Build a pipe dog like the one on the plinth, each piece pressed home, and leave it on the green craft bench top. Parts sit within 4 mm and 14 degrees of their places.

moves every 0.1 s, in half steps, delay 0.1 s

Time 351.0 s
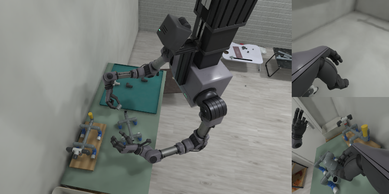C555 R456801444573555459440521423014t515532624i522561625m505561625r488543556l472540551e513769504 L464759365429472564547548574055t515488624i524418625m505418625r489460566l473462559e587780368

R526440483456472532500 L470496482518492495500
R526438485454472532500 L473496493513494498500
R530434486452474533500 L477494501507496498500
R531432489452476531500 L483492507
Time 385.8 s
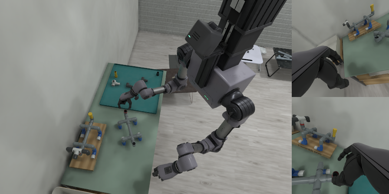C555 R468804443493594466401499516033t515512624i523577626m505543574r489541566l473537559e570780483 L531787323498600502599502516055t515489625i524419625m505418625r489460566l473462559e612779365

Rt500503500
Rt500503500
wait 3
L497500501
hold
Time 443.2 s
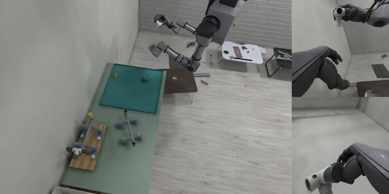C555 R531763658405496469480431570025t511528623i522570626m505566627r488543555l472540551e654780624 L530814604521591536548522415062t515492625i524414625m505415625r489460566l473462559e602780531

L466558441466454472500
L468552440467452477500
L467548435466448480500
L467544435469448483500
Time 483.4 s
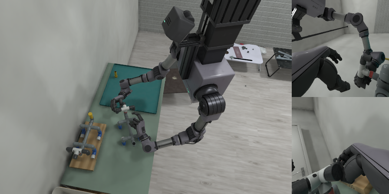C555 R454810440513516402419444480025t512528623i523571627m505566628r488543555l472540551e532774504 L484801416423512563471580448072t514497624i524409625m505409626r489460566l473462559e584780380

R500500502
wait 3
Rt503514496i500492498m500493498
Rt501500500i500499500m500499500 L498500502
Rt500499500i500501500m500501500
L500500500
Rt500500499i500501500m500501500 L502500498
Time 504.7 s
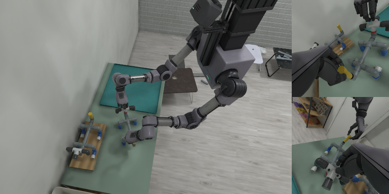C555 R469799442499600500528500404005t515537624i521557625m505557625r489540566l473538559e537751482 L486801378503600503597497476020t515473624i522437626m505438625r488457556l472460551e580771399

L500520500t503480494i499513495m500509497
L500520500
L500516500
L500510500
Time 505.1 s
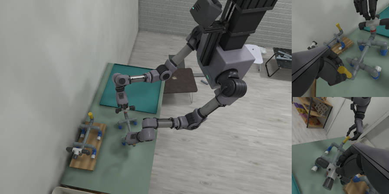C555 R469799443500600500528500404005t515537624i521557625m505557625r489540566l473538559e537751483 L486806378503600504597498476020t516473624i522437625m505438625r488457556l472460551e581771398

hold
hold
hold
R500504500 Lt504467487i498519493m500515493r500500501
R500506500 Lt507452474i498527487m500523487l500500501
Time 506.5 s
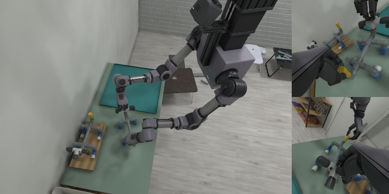C555 R469802443500600500527500404005t515537624i521557625m505557625r489540566l473538559e537751483 L486806378503600504597498476018t515471624i522438625m505438625r488457556l472460551e581771398

R502512500 L500512500
R502520500 L502518500
R504528501t499499500 L504522501
R508534501 L506528503502500500500
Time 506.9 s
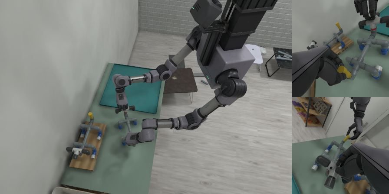C555 R468803443499600500526501404004t516537624i521557625m505557625r489540566l473538559e537750483 L486807378502600504597499476018t515472624i522438625m505438625r488457556l472460551e581771398

R510536500 L508534503t508449470i498528487m500525485
R512538500t496498501 L509536504
Rt496497501i500499500 L509536504
Rt497504499i500497499m500497499r500500499l500500499
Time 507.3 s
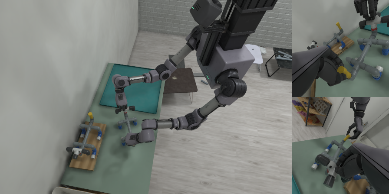C555 R468803443499600501526501404004t519538623i521557625m505557625r489540566l473538559e536750483 L485808378501600504597500476018t514473624i522439625m505440624r488457556l472460551e581771398

Rt498510497i499494498m500494498r500500497l500500497
Rt498514495i499492497m500492496
Rt499515494m500491496r500500497
R513534506498500498500t500511496r500500497l500500498
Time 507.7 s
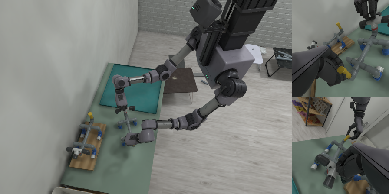C555 R468803442499600500527501404000t517544621i521553624m505555623r489540563l473538557e536750483 L485808378501600504597500476018t514473624i522440625m505440624r488457556l472460551e581771398

Rt500509497l500500498
Rt500506498i500495498m500496499r500500498
R513528508t499502500i500498499m500498500r500501500l500501500 L513530504
R513522508t499495502i500502500m500502501r500500503l500500503 L513524504
R511512506t498490503i500505500m500505502r500500505l500500505 L513514504
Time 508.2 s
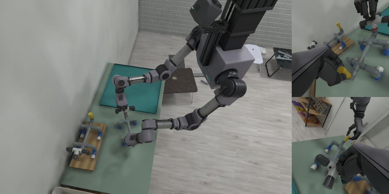C555 R468804442499600499527500404000t517544621i521554625m505554623r489540561l473538555e536751483 L485808378501600504597500476018t514473624i522440625m505440624r488457556l472460551e581771398

R511500506t498488504i500505501m500506503r500499505 L511506504
R509490508t498486504m500506503r500500503 L509500504
R505480505t499488503m500502501 L508498503
R500480502t500494501 L502498500
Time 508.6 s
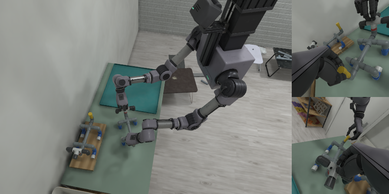C555 R469802443500600500527500404011t515534624i522560626m505561626r489540566l473538560e537752483 L486807378502600505597499477019t514473624i522439625m505439625r488457556l472460551e582772398

R498486498t500501500
R500494498
hold
hold
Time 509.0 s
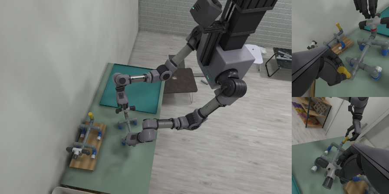C555 R469799443500600500527500404013t515532625i522560626m505560626r489540566l473538560e537751483 L486807378502600505597499477019t514473624i522439625m505439625r488457556l472460551e582772398

Rt500501500
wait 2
R504502501t500497500i500503500m500502500
R508502503t500494500i501506500m500506500
R513504504t500491500i501509500m500509500
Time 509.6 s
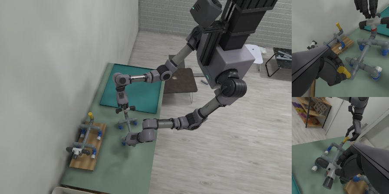C555 R470799443500600500527500404016t515531625i522563626m505562626r489540566l473538560e538752483 L486807378502600505597500477019t514473624i522439625m505439625r488457556l472460551e582772398

R519504506500500502500t500489500i501511500m500511500
R521504506t500488500i501511500m500511500
R521504506500500502500t500491500i501509500m500509500
R515502505
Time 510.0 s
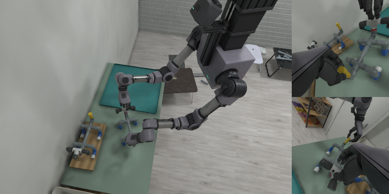C555 R474800444498600500527500404042t515518625i523576626m505576626r489540566l473538560e543756483 L486807378502600505597499477019t514473624i522439625m505439625r488457556l472460551e582772398

R509502504
hold
hold
hold
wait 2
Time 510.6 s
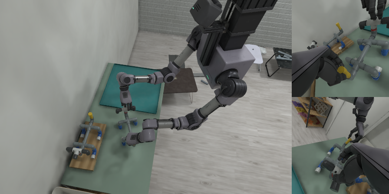C555 R475800445498600500527500404046t515517625i523578626m505578626r489540566l473538560e544757483 L486807378502600505597499477019t514473624i522439625m505439625r488457556l472460551e582772398

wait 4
R500506500t500506500i500496500m500496500 Lt507453475i498523489m500522488r500499500
R502514500t500508500i499494500m500494500 Lt505459482i498520492m500518491
R502524500500500502500 Lt504465486i499516494m500515493
R502530498t500506500i499494500m500494500 Lt504468489i499515495m500514494
R504530499t500506500i499494500m500494500 Lt504471489i499513495m500513494
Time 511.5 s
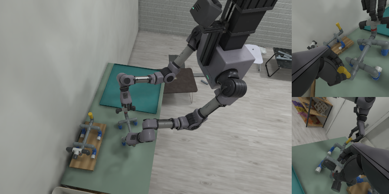C555 R476804445497600499527500404033t515524625i523572626m505572626r489540566l473538560e545758483 L486807378502600505597499476019t514474624i522439625m505439625r488457556l472460551e582772398

R504526501i499494500m500494500 Lt503472491i499513496m500512495
R502516500t500506500i499494500m500494500 Lt503474491i499512496m500511495
R500508502t500501499i500498499m500498499 Lt503475492
R500504502t501508497i500495498m500496498r500500499l500500499 Li499511496m500510496
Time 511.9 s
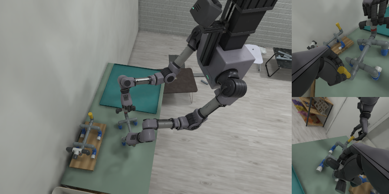C555 R476808444497600499527500404025t515528625i522568626m505568626r489540566l473538560e545759484 L486807378502600505597499476020t514474625i522439625m505439625r488457556l472460551e582771398

Rt502516495i499492498m500493497r500500497l500500497 Lt503476493
Rt502521493i499489497m500490496
Rr500500497 Lt502476493
Rt502519494i499488497m500490496r500500497l500500498 Li499510497m500509496
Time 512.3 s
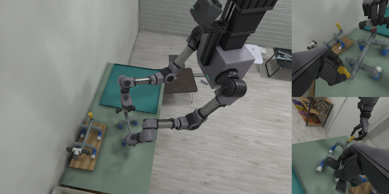C555 R476808444497600499527500404023t515530624i522567626m505567625r489540564l473538557e545759484 L486807378502600505597499476020t514474625i522439625m505439625r488457556l472460551e582771398

Rl500500498
Rr500500497l500500498
Rr500500497l500500498
hold
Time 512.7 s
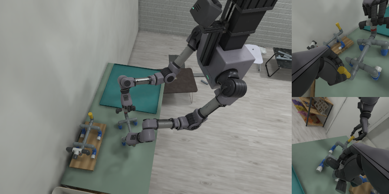C555 R476808444497600499527500404022t515530624i522567625m505567625r489540560l473538555e545759484 L486807378502600505597499476020t514474625i522439625m505439625r488457556l472460551e582771398

Rr500501497l500501498
hold
R500500502 L500498500
R500498502r500501499l500501498 L500496500
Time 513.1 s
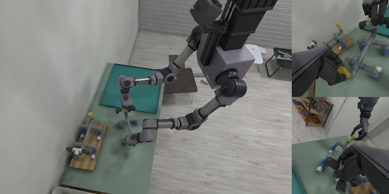C555 R476808445497600499527500404022t515530624i522567625m505567625r488541557l473539553e545759484 L486807378502600505597499476020t514474625i522439625m505439625r488457556l472460551e582771398

R500494502 L500492500
R500490500 L500488500
R498488500 L500488498
R498490500 L498492498
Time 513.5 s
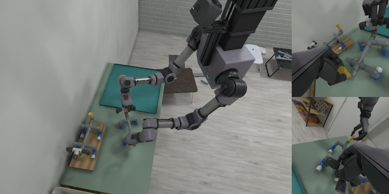C555 R476807445498600499527500404022t515530624i522567626m505567625r488542556l472539551e545759484 L487805379502600505597499476020t514474625i522438626m505439625r488457556l472460551e581771398

hold
L498496500
hold
hold
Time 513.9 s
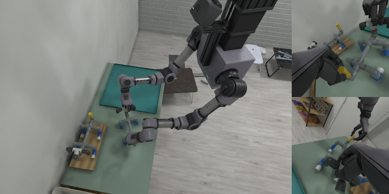C555 R476806445498600499527500404022t515530624i522567626m505567625r488542556l472539551e545759483 L487805379502600505597499476020t514473625i522438626m505439625r488457556l472460551e581771398

hold
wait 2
R498500500 L500500498
R500502500 L500504498
R500506500 L500506500
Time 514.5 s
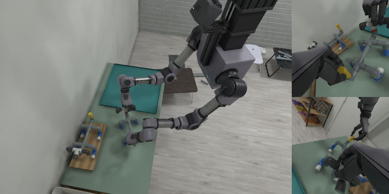C555 R476806445498600499527500404022t515530624i522567626m505567625r488542556l472539551e545758483 L487805379502600505597499476020t514473625i522438626m505439625r488457556l472460551e581771398

R500508500 L500508500
R498508500 L498508500
hold
R500502502
